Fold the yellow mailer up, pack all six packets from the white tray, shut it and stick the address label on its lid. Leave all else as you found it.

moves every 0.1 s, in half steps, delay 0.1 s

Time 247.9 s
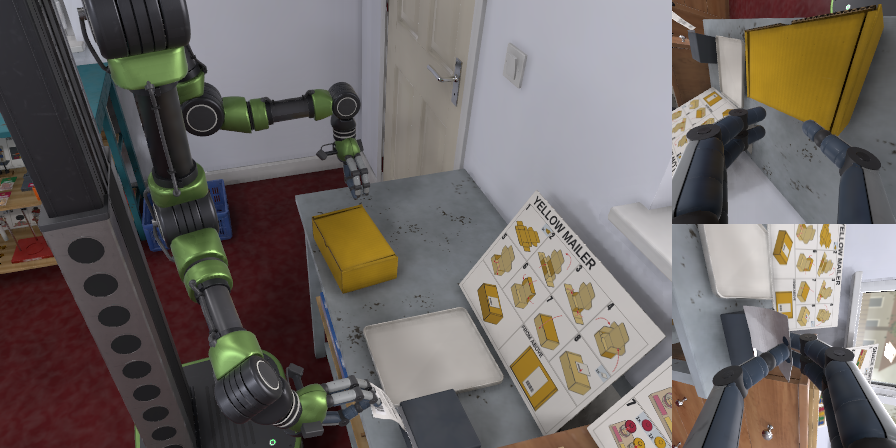C539 R512698387587533538530406513000t500498642i512507647m488507648e427645442 L507703538524574437474567570040t500529646i512472647m488472646e415644541

R596456618493474514500
R592474632494480511500
R582486641494484511500
R573492646495488510500t500513494i500476486m500474484
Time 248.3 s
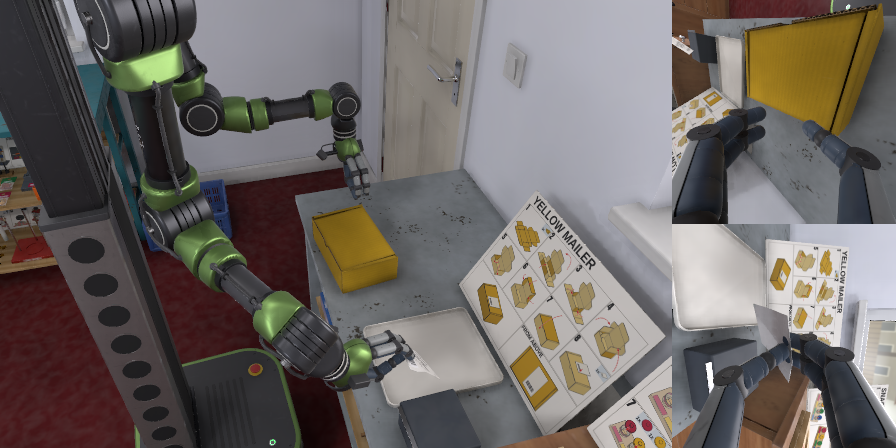C539 R527693407579541546535409521000t500498642i512507647m488507648e424645440 L507703538524574437474567570040t500529646i512472647m488472646e415644541

R567494654
R562498661500498503500
R542500663500502500500
R517502658500506500500
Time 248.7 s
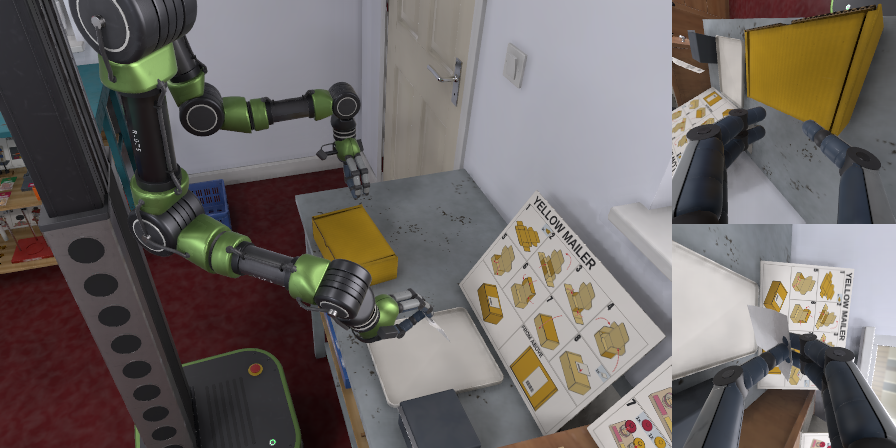C539 R537692431576544547538410523000t500497642i512507647m488507648e420644437 L507703538524574437474567570040t500529646i512472647m488472646e415644541

R480504653502508496500
R452506649505512493500
R433508645505512490500
R424508644506514489500t500512495
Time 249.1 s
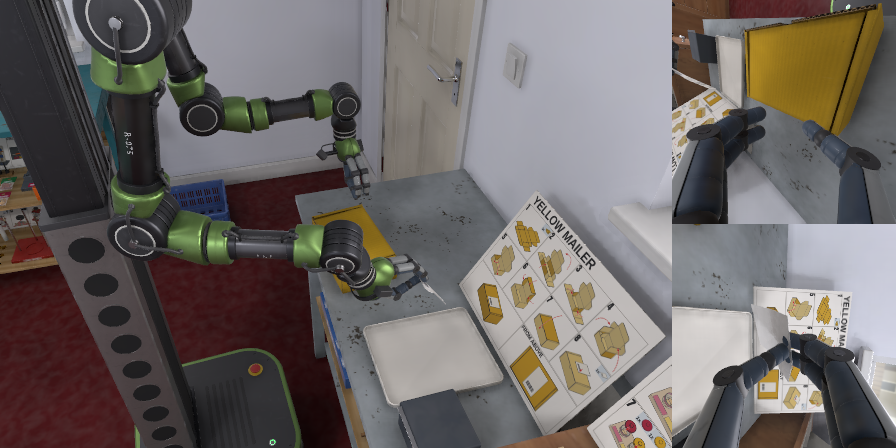C539 R533693454580542543537409521000t500497642i512507647m488507648e409642432 L507703538524574437474567570040t500529646i512472647m488472646e415644541

R426508643506514489500
R428510646506514489500
R430508644506514489500
R427510644506512489500
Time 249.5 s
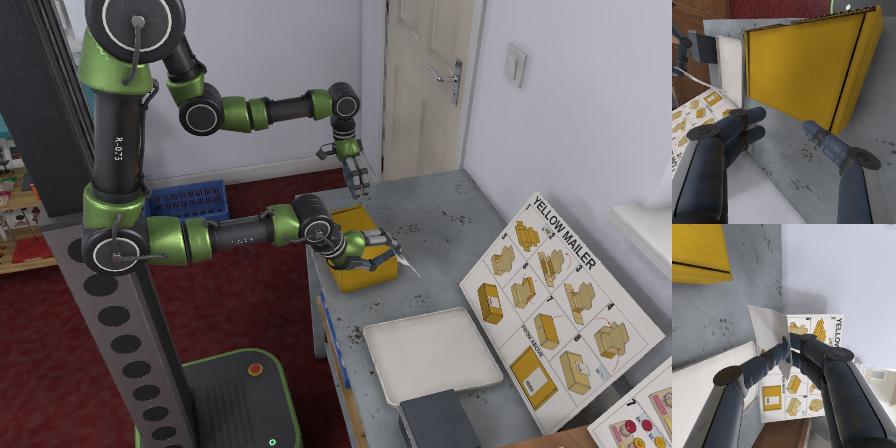C539 R522695476585537537534407516000t500497643i512507647m488507648e406640418 L507703538524574437474567569040t500529646i512472647m488472646e415644541

R423508642506512489500
R423510642507512486500t500512495i500476485m500473483
R423514642507510486500
R429520637507506486500
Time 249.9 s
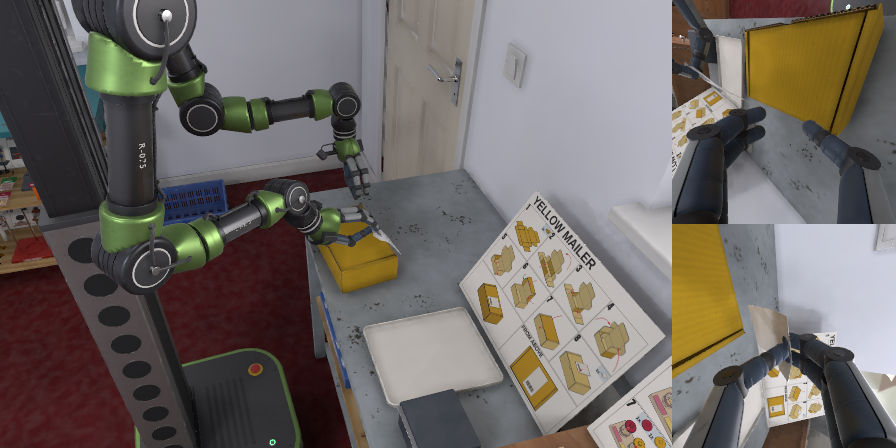C539 R510696498590530532528405511000t500497643i512507647m488507648e419642412 L507703538524574437474567570040t500529646i512472647m488472646e415644541

R445524607
R463528570
R479530534502500499500t500511496
R486532512
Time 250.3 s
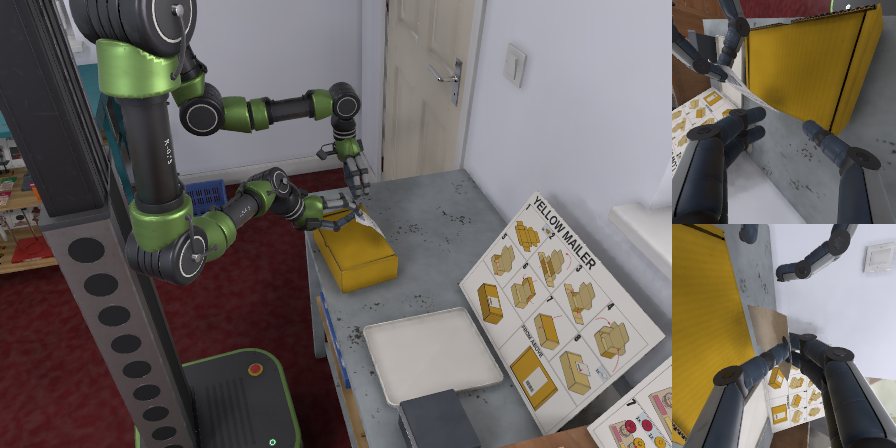C539 R503700511591526531525403509000t500497643i512507647m488507648e427644418 L507703538524574437474567569040t500529646i512472647m488472646e415644541

R483530499498500507500
R478530493495498515500
R472530490493498525500
R472532490491500532500
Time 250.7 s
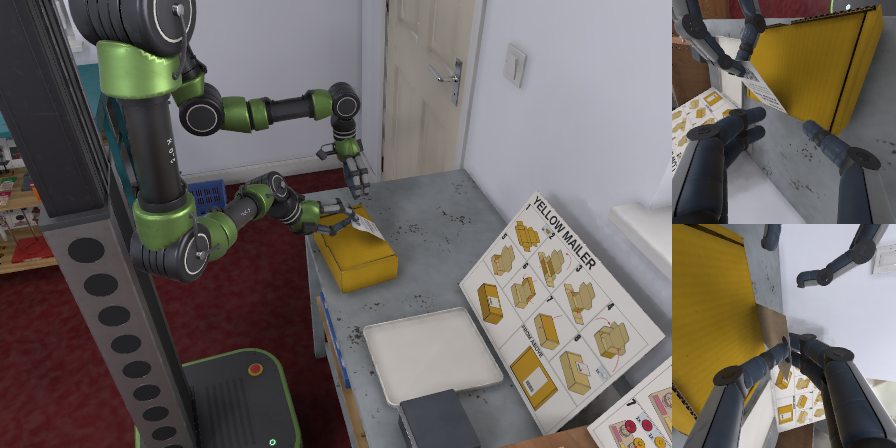C539 R501705511590532531530405510000t500497643i512507647m488507648e427644419 L507703538524574437474567569040t500529646i512472647m488472646e415644541

R474532488488500537500
R476532491486500542500i500475484m500473482
R479532492486500544500
R482530495486500544500
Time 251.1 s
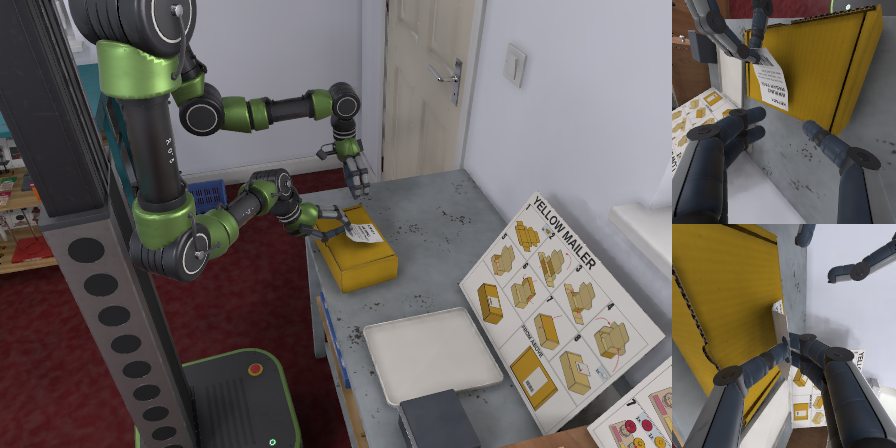C539 R497711509581552528549414517000t500497643i512507647m488507647e427644420 L507703538524574437474567569040t500529646i512472647m488472646e415644541

R486522496489500533500
R492512499
hold
hold
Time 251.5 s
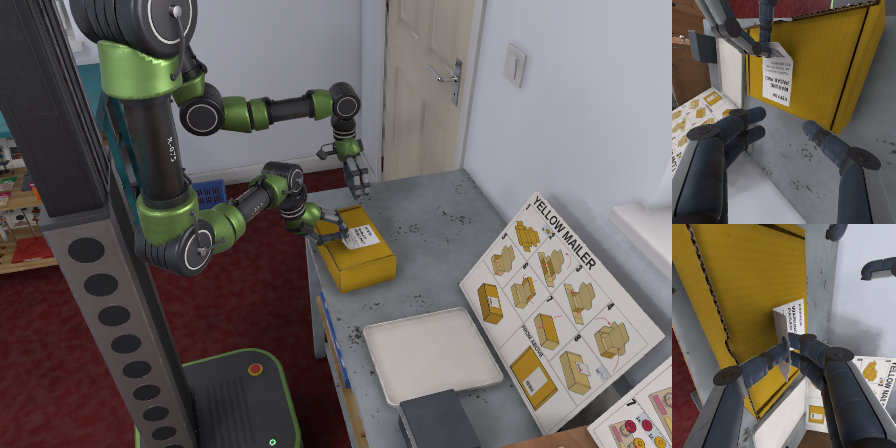C539 R495714509573564525560423521000t500497643i512507647m488507647e428645423 L507703538524574437474567569040t500529646i512472647m488472646e415644541

hold
hold
hold
L506502471506510500500t500508500i500492500m500492500
L512506441510522502500t500510500i500490500m500490500
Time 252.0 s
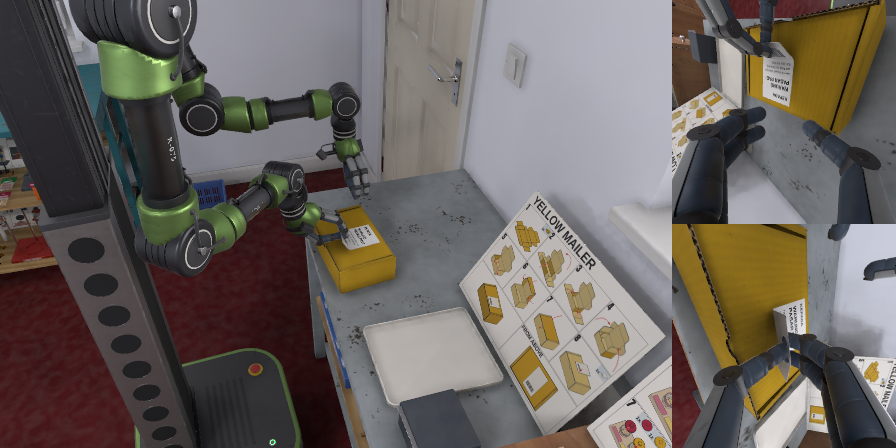C539 R495714509573564525561423521000t500497643i512507647m488507647e428645424 L507704538523575437474567570042t500530646i512471647m488471646e415644541

L517508416514530504500
L517510408517536504500
L517512405518540503500
L516514406521544503500
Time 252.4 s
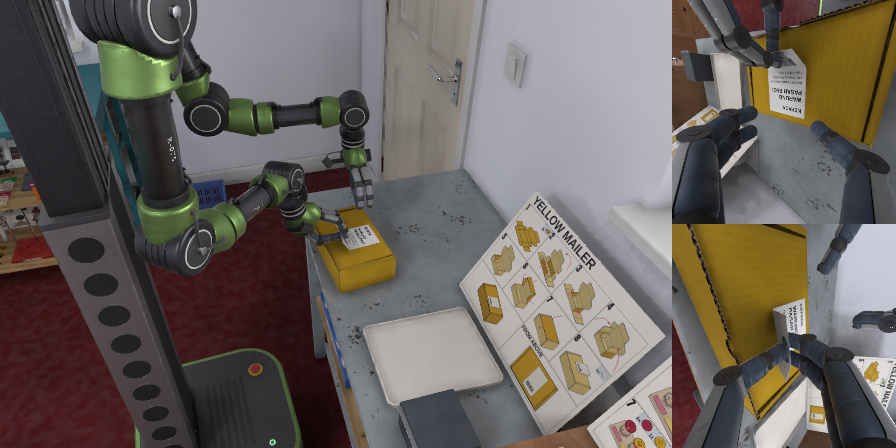C539 R495714509573564525561423521000t500497643i512507647m488507647e428645424 L510705525511580441486560579059t500539646i512463647m488463646e421643539

L514520407523550501500
Rt500512495i500474483m500472482 L511522413524550500500
R500498500 L508530434518538500500
R503498500 L504536456
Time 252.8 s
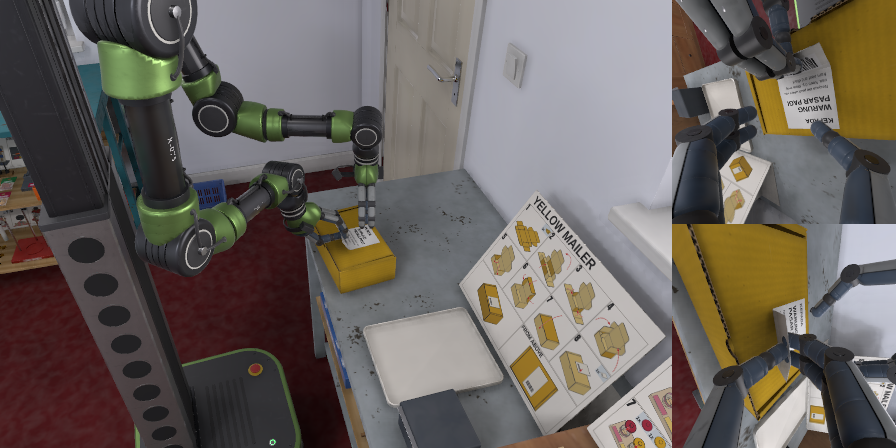C539 R495714509573564525561423521000t500497643i512507647m488507647e428645424 L512709512496586450507550586059t500539646i512463647m488462646e428640534

R504498502 L503538479504510499500
L499536490
L500524497
L496518498t500502500
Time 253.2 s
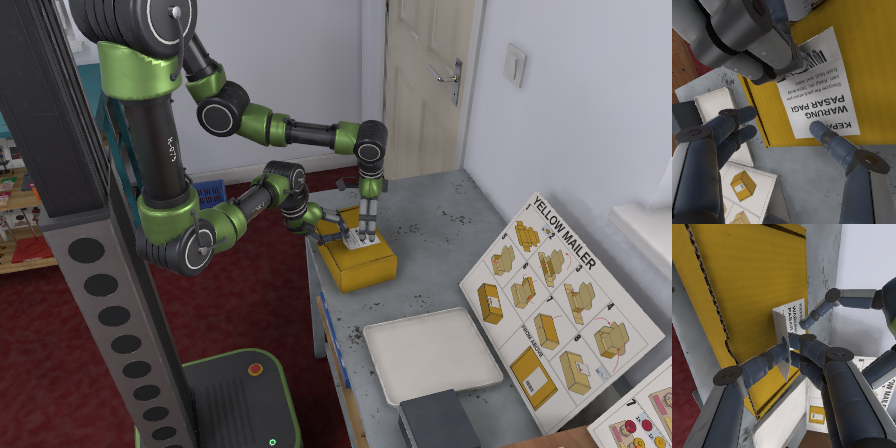C539 R496714509573564525561423521000t500497643i512507646m488507647e428645424 L513714509494588452511548587056t500535645i512463647m488462646e431639533

Lt500504500
Lt500506501
Lt500508501
Lt500509502
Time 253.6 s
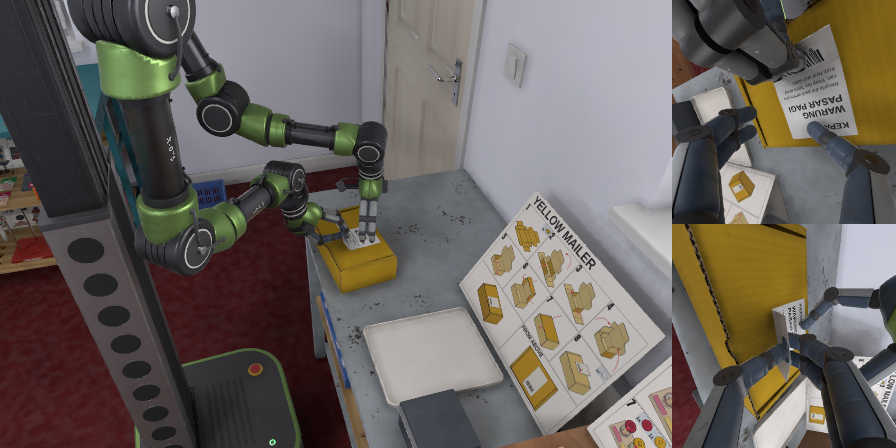C539 R496714509573564525561423521000t500497643i512507646m488507647e428645424 L513714510495588453511547588055t500534644i512463647m488462646e431639533

Lt500510502
Lt500511502
Rt500509496i500480488m500478487 Lt500511502
R497498500t500503499i500493497m500492497 Lt500512502
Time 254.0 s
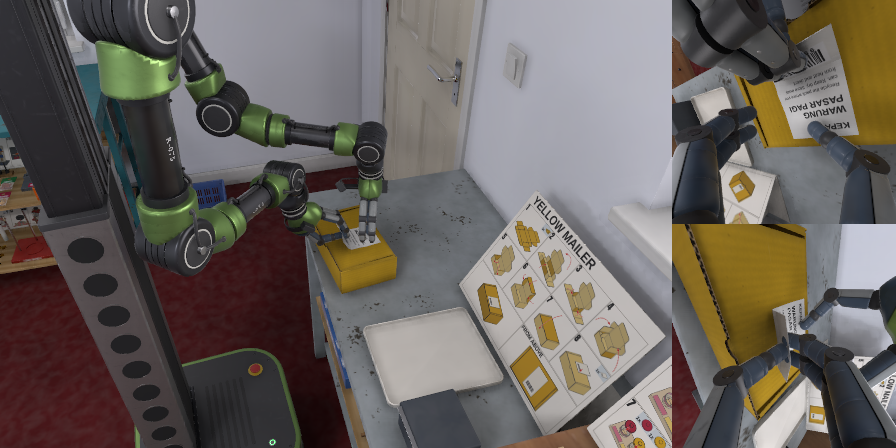C539 R496714509573564525561423521000t500496643i512507647m488507647e428645424 L513714509495588453511547588056t500535644i512463647m488462646e431639533

R493494498t500499500i500501500m500501500 Lt500513502
R481486493t500498500i500502500m500502500 Lt500513502
R464476486t500496500i500503499m500503499 Lt500514502
R443470478t500495500i500504499m500504499
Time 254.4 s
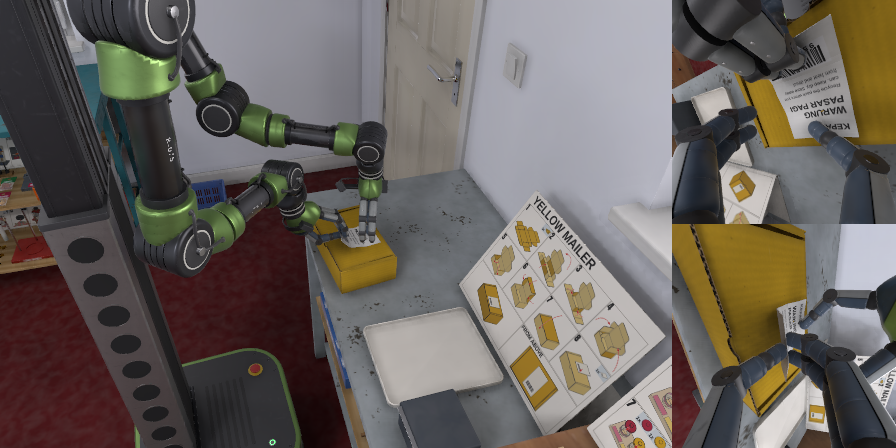C539 R494712509573564525560423520000t500493644i512509647m488510648e428645422 L513714509495588453511547588056t500536645i512462647m488462646e431639533

R428472473t500490501i500507500m500508499 Lt500515502
R438478475t500491500m500507499 Lt500517501
R459486483t500491501m500504500 Lt500519501
Rt500497501 L493514498t500518500
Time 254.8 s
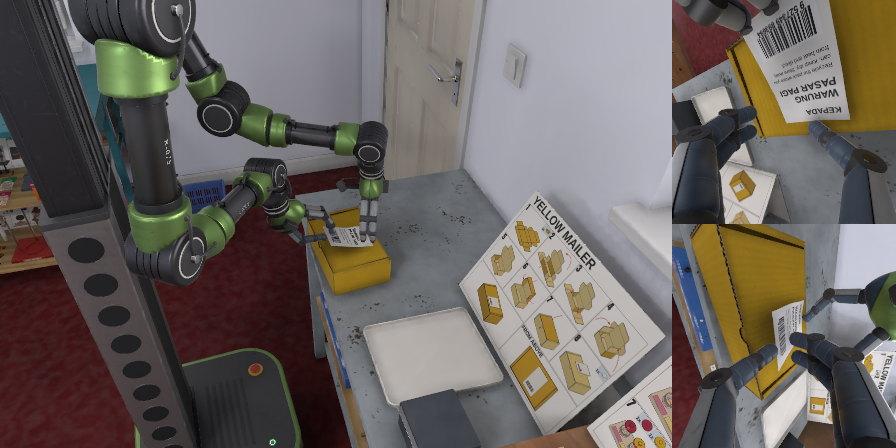C539 R485709505573564525561423521016t500482645i512516647m488516646e426643415 L513714509495588453511547587057t500536646i512462647m488462646e431639533

Rt500500501 Lt500518500
Rt500502500 Lt500518500
Rt500502500
Lt500518500
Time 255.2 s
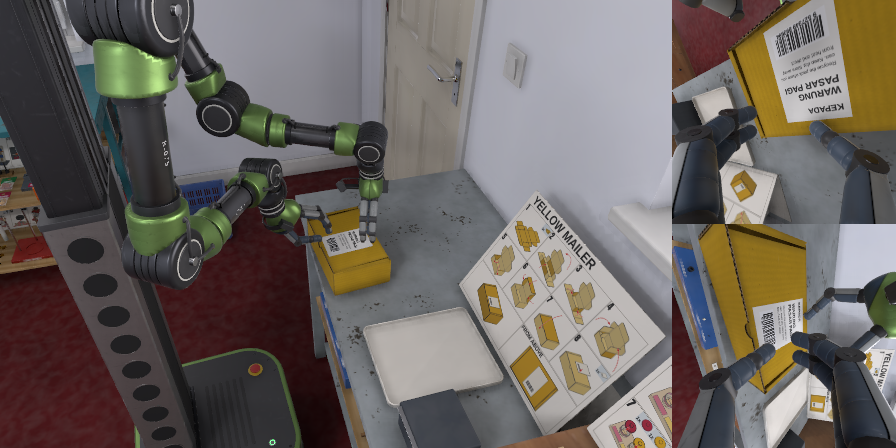C539 R484709505573564525561423521016t500483646i512516647m488516647e426643415 L513713509495588453511547587058t500538646i512462647m488462646e431639533

hold
R501500502 Lt500519500
hold
R501500504 Lt500519500
hold
Lt500520500
R501500502
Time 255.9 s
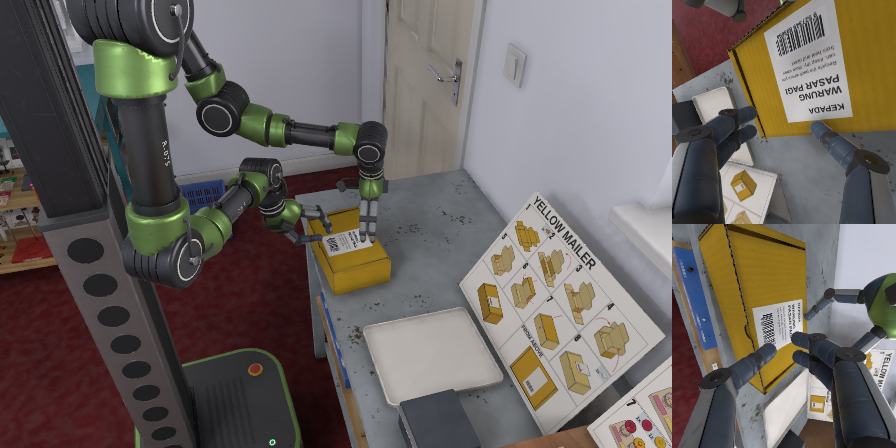C539 R484709505573564525561423521016t500483646i512516647m488516647e426643415 L513713509495588453511547587058t500538646i512462647m488462646e431639533

hold
Lt500521499
Rt500492500i500508500m500508500 L494502502
Rt500484500i500516500m500516500 L494476502
R496504498498500507500t500476500i500523500m500524500 L493456528494496502500
R486508491493500519500t500473500i500527500m500527500 L490444570487492503500
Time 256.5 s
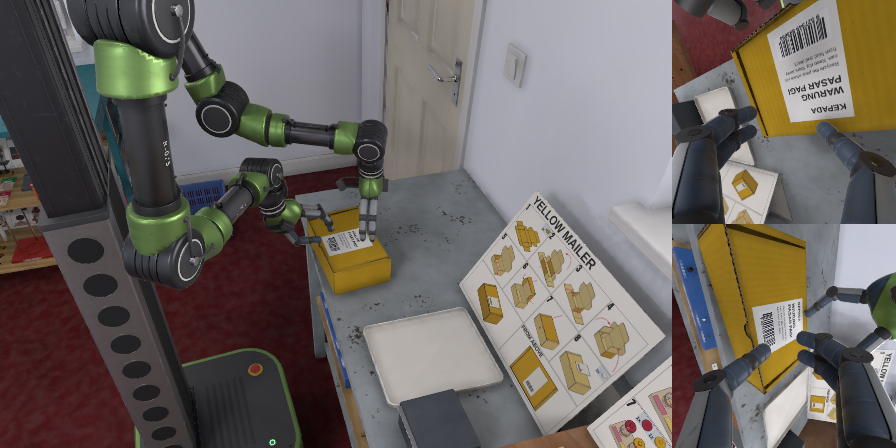C539 R484709505572564525561424521042t500469646i512529647m488529647e426644415 L513711509495588453511548587074t500554645i512462647m488462646e430640533

R488512486490500531500t500472499i500528499m500528499 L483438611483486502500t500496500
R498516489486498536500t500472499i500528499m500528499 L473440636480480502500t500485501
R516520494486498539500t500475500i500529499m500528499 L459446640480474502500t500483501
R531522499488500540500t500484501 L446450638482470500500t500488500
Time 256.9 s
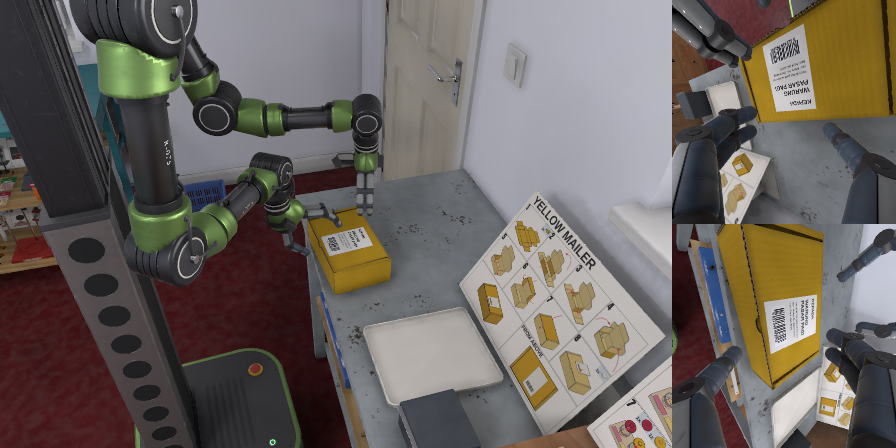C539 R484711503560577521573436526110t500436646i512563647m488563647e426644419 L510702527499583444502556583066t500545646i512462647m488462646e424642539

R541522504488500540500t500490500 L436452636483468499500t500494500
R545524506488500540500t500495499m500503500 L429454634483466499500
R546526504486500539500t500497499 L425452630483466499500
R545530506486500539500 L417452624483468499500
